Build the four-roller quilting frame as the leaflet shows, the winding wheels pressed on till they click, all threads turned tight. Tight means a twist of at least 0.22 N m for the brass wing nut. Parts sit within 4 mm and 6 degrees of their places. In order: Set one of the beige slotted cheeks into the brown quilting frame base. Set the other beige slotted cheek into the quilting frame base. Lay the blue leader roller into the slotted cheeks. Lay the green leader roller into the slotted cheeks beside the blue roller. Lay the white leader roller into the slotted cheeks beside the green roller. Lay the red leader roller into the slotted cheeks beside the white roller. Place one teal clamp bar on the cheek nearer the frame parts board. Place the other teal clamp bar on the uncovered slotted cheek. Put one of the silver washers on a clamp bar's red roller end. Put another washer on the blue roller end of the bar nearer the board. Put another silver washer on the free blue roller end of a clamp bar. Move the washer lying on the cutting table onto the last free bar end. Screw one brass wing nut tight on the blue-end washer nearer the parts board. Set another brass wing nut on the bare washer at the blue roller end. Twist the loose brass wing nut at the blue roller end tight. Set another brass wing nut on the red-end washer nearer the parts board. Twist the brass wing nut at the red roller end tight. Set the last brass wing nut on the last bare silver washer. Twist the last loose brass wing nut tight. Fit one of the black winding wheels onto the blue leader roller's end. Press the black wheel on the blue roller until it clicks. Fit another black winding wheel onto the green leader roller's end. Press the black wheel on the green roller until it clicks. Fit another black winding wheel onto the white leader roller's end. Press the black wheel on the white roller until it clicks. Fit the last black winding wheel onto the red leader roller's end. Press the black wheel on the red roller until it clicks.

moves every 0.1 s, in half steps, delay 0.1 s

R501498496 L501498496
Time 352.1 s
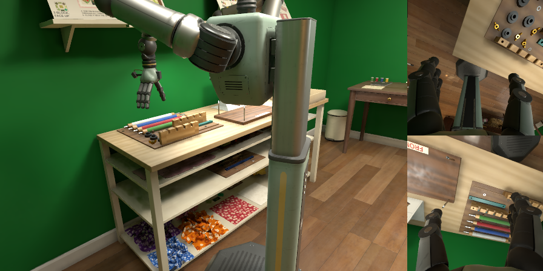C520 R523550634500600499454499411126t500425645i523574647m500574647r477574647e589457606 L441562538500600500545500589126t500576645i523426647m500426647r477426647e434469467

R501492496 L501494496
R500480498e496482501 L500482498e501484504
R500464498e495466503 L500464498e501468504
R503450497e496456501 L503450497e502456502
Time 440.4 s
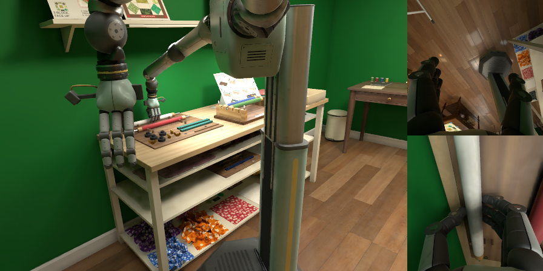C520 R410618666489599512566516427029t500474645i523521646m500520647r477520647e467514607 L454553383500600500485500599126t500576645i523426647m500426647r477426647e515463348

Rt500513497i500497499m500496499r500496499
R502494498t500524492i500492497m500491497r500491497
R502490498t500528488i500488495m500487495r500486496
R505484497t500524489i500489496r500487495
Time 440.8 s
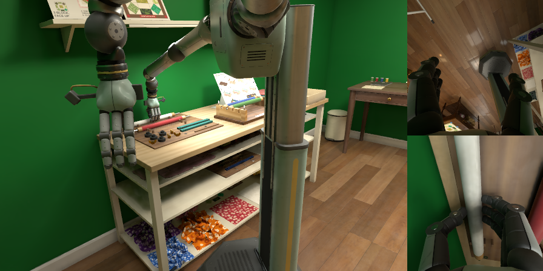C520 R410618666489599512566516427025t500477645i523520646m500520647r477519646e467513608 L454553383500600500485500599126t500576645i523426647m500426647r477426647e515463348

R505468495t500522491r500486496
R506450493t500519492i500490497m500488496r500488496
R507442479500496502500t500508497i500496499m500495499r500496499
R508438463500492502500t500486507i500507504m500509504r500510504e562450553
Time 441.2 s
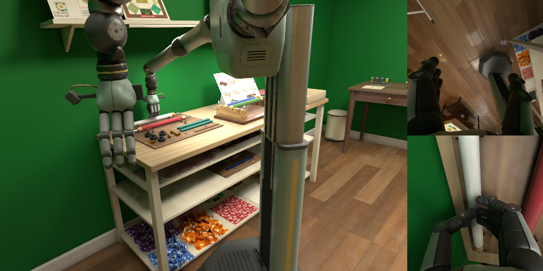C520 R411611665489599512567516427000t500495638i523510643m500509643r477508643e471507614 L454553383500600500485500599126t500576645i523426647m500426647r477426647e515463348

R510442445502488502500e569458548
R509468457i500507503
R504488480
Rr500501500
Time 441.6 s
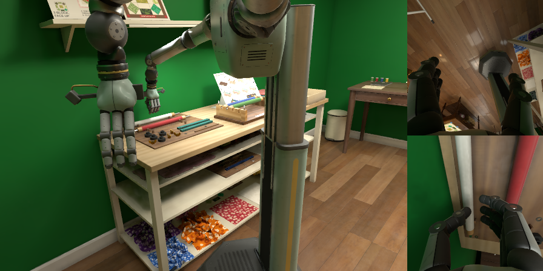C520 R413602656487598512571518432017t500482644i523517647m500517647r477517647e485498624 L455553383500600500485500599126t500576645i523426647m500426647r477426647e515463348

hold
hold
hold
R503500503t500499500i500501500
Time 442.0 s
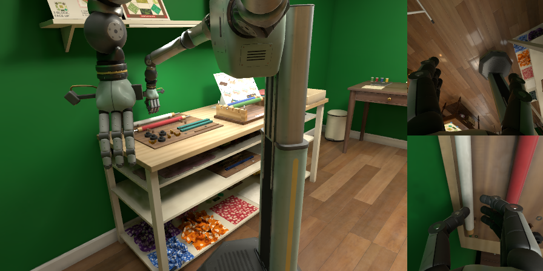C520 R412602656487599512571517431020t500481645i523518647m500518647r477518647e484498624 L454553383500600500485500599126t500576645i523426647m500426647r477426647e515463348

R501504506500502500500t500496500i500504500m500504500r500504500
R499508514t500492500i500508500m500508500r500508500
R498514520500504500500t500492500i500508500m500508500r500508500
R497516522500504498500
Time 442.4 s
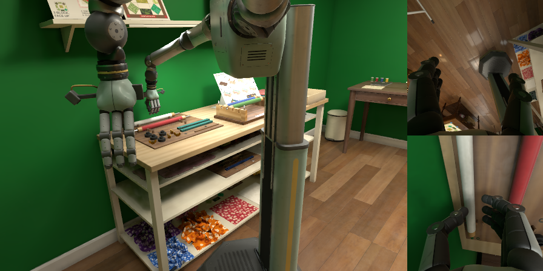C520 R412604659487599511570517430028t500477645i523522647m500522647r477522647e483499623 L454553383500600500485500599126t500576645i523426647m500426647r477426647e515463348

R497516524500504498500
R499518524500504500500
R500524520500504500500
R501532513500504500500
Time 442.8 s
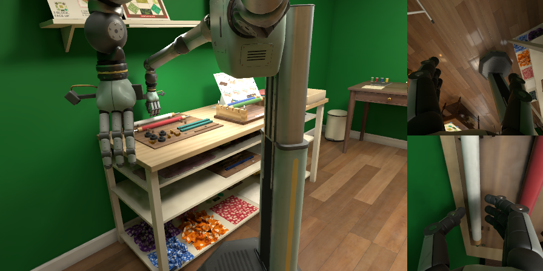C520 R411609664489599511568516428036t500472645i523526647m500526647r477526647e475504617 L454553383500600500485500599126t500576645i523426647m500426647r477426647e515463348

R503538507e448552439
R503536503e457548445
R502530498e475540458
R502520498e489526477
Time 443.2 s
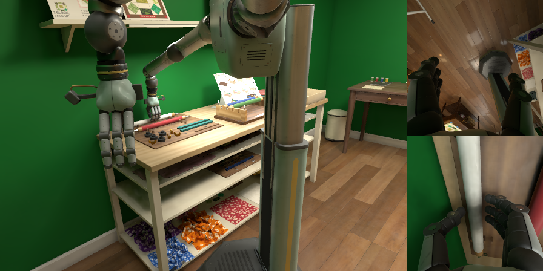C520 R410617666489599511567516427037t500472645i523527647m500526647r477526647e466513607 L454553383500600500485500599126t500576645i523426647m500426647r477426647e515462348

R502510498500500500500e497510493
R504502499e500502500
Re498500500
hold
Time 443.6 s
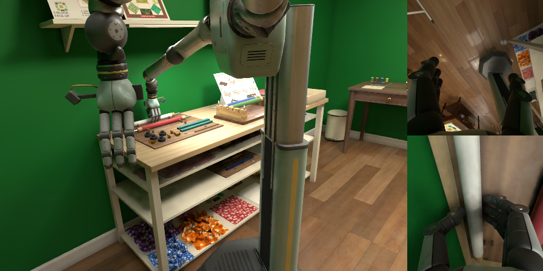C520 R410619666489599511567516427037t500472645i523527647m500526647r477526647e465517604 L454553383500600500485500599126t500576645i523426647m500426647r477426647e515463348

hold
R503498497t500501500i500498500m500498500r500498500
Rt500505500i500495500m500495500r500495500
hold
Rt500505500i500495500m500495500r500495500
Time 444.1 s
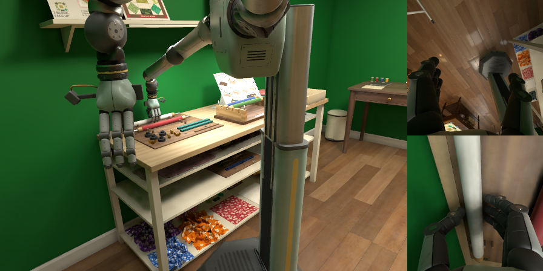C520 R410619666489599511567516427034t500473645i523525647m500525647r477525647e465517604 L454553383500600500485500599126t500576645i523426647m500426647r477426647e515463348

Rt500501500i500499500m500499500r500499500
Rt500508498i500496499m500496499r500497499
Rt500518493i500492497m500491497r500492497
R505496497t500526488i500487495m500487495r500487495
R505492497t500525489i500488496m500488496r500488496
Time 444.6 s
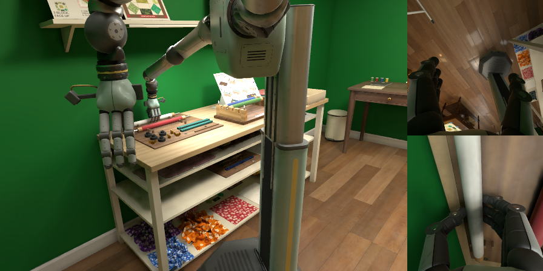C520 R410619666489599511567516427027t500476645i523521646m500521646r477521646e465517604 L454553383500600500485500599126t500576645i523426647m500426647r477426647e515463348

R505486497i500488496m500487496r500487496
R505470497t500525490i500487496
R507456495e512466527
R507448487e541454554
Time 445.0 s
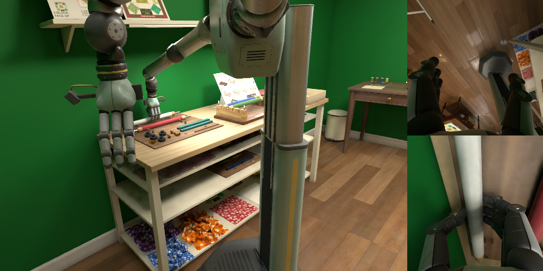C520 R410616666489599511567516427026t500477644i523520646m500520646r477520646e465514606 L454553383500600500485500599126t500576645i523426647m500426647r477426647e515463348

R507444479500496500500e562452565
R505442477502494500500
R507448459502492502500t500523491i500487496
R511454439502488502500
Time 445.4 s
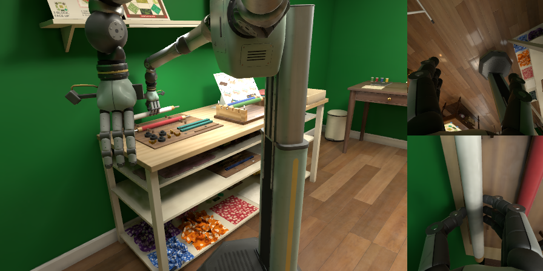C520 R411606662489599512569516429026t500477644i523521646m500521646r477521646e477505618 L455553384500600500485500599126t500576645i523426647m500426647r477426647e515463348

R514454425502486502500
R516454407501482504500
R519454394503480505500
R522454390503478505500
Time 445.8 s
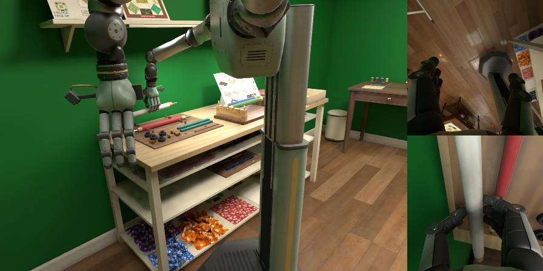C520 R414597645485598513576520438026t500477644i523521646m500521646r477521646e491495627 L454553383500600500485500599126t500576645i523426647m500426647r477426647e515463348

R522456392501478504500
R521458396502480502500
R519462406502482502500
R515472434500486502500
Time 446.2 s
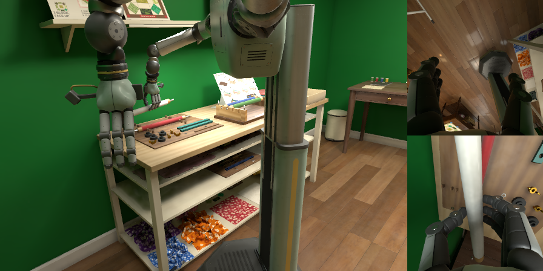C520 R419588622480597512584524451026t500477644i523521646m500521646r477521646e499488630 L454553383500600500485500599126t500576645i523426647m500426647r477426647e515463348

R509480459500492502500
R506490481500496500500
Rt500522491i500488496m500488496r500488496
hold
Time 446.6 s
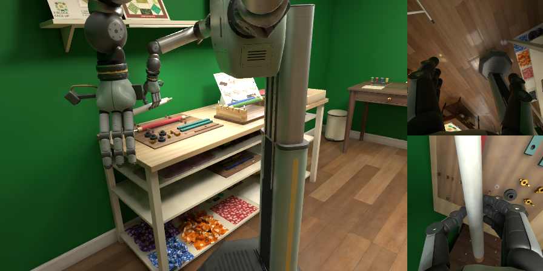C520 R420585615478597512586525456026t500477644i523521646m500521646r477521646e501487630 L454553383500600500485500599126t500576645i523426647m500426647r477426647e515463348

hold
Rm500487496
hold
B499500496
B497501487
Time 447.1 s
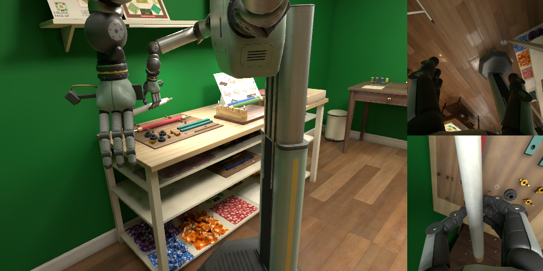C520 R420585615478597511586524456026t500477644i523521646m500521646r477521646e501487630 L454553383500600500485500599126t500576645i523426647m500426647r477426647e515463348

B494501474
B491502462
B489503451
B487504442
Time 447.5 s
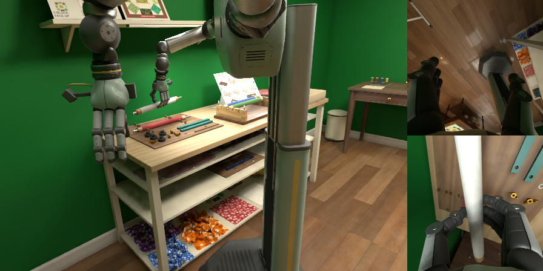C520 R435585625480597513582524448026t500477644i523521646m500521646r477521646e513487633 L448553392500600500494500600126t500576645i523426647m500426647r477426647e508463350

B485503435
B483504430
B483505426
B483505423
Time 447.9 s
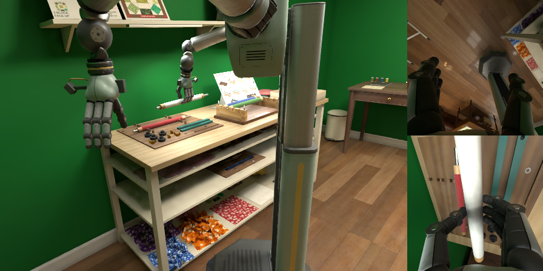C520 R471585644483597517570524433026t500477644i523521646m500521646r477521646e548487636 L437553413500600500514500599126t500576645i523426647m500426647r477426647e488463359

B483504424
B483504425
B484504431
B485504436
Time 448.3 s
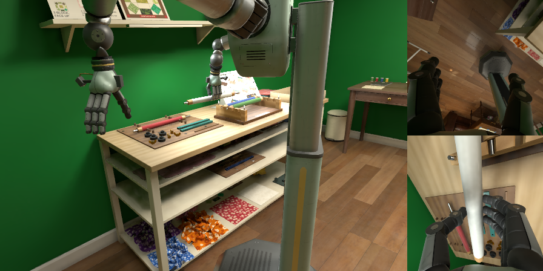C520 R516585656487597520553524419026t500477644i523521646m500521646r477521646e589487631 L430553438500600500536500593126t500576645i523426647m500426647r477426647e468463375

B487503445
B490502456
B493502466
B495502478
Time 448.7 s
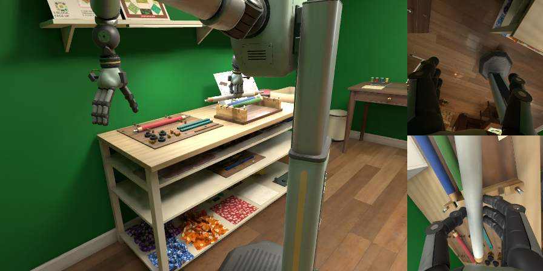C520 R547585658490597522540524412026t500477644i523521646m500521646r477521646e617487621 L429553456500600500550500586126t500576645i523426647m500426647r477426647e455462389

B498501490
hold
hold
hold
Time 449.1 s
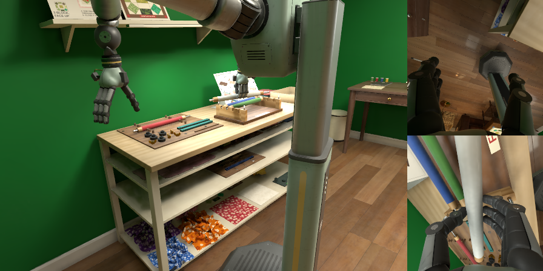C520 R552585658491597523537524410026t500477644i523521646m500521646r477521646e624487618 L429553459500600500553500585126t500576645i523426647m500426647r477426647e452462393

hold
hold
R512496509502496500500
R525496524502490500500
